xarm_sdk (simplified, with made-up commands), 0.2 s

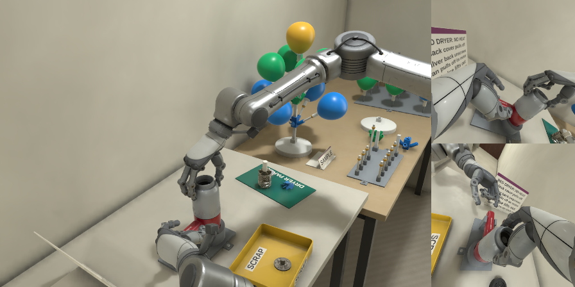R 692 60 167, 0 -1 -100, 35 93 -1, 65, tips 12 10 134, 26 91 135, 6 92 135, -11 46 60. L 644 188 151, 32 -89 -33, -94 -34 0, 30, tips 13 -19 134, 16 -82 135, 7 -47 81, -11 -43 72. Base. Camera 157 702 735, 54 -70 -46, -80 -59 -4
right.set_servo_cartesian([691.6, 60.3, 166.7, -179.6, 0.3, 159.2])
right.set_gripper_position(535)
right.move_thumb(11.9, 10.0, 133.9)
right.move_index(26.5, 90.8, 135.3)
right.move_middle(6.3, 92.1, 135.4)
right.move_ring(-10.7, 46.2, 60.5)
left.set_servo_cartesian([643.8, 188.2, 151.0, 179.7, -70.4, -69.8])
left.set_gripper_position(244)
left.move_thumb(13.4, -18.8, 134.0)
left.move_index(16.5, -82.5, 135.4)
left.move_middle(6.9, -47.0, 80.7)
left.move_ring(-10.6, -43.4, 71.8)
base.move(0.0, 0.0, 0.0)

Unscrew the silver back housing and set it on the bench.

right.set_servo_cartesian([692.3, 59.3, 166.3, -179.4, 0.2, 180.9])
right.set_gripper_position(410)
right.move_thumb(14.9, 52.9, 123.9)
right.move_index(23.6, 67.4, 131.8)
right.move_middle(6.1, 68.6, 130.2)
right.move_ring(-10.7, 45.5, 60.9)
left.set_servo_cartesian([644.1, 187.3, 151.1, 179.6, -70.6, -69.8])
left.move_thumb(13.2, -18.6, 134.1)
left.move_index(16.5, -82.5, 135.3)
left.move_middle(6.8, -47.0, 80.9)
left.move_ring(-10.6, -43.2, 72.1)
base.move(0.0, -0.1, 0.0)
